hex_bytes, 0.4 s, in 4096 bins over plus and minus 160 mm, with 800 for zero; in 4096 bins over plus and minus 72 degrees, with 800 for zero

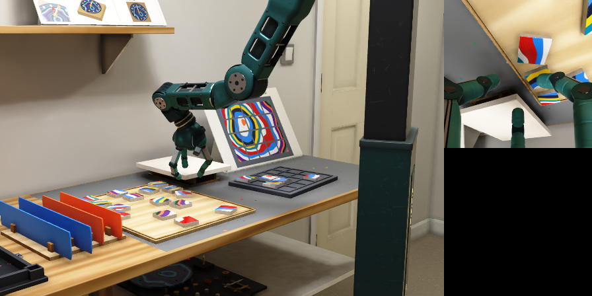R -102 400 1690, -7 94 33, -97 -14 20, 57, tips 0 -36 153, 32 18 152, -32 18 152. Base. Camera 479, 0 19 98, 100 0 0

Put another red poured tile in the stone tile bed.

9238218677FA8018589DA800800800800800800800800800800800800
